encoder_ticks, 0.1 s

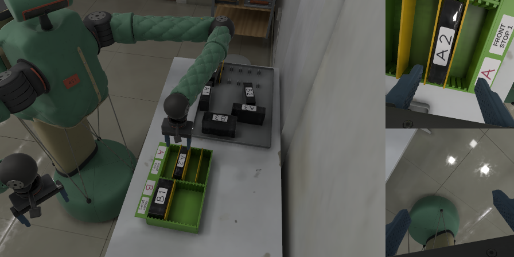R joints 106 92 -89 132 101 -103 60, 484 -499 234, 0 0 -100, -32 -95 0, 110. L joints 94 29 -91 114 92 -89 15, 647 -25 136, 1 0 -100, -94 -34 0, 70. Torso joints 524. Camera 1077 -667 1104, -33 58 -75, 86 50 1
3256,3097,1033,3547,3196,879,2725,110,3114,2380,1011,3351,3100,1037,2221,70,524

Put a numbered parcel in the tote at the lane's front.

3255,3098,1033,3547,3195,879,2725,110,3113,2453,1010,3398,3104,1037,2202,70,524
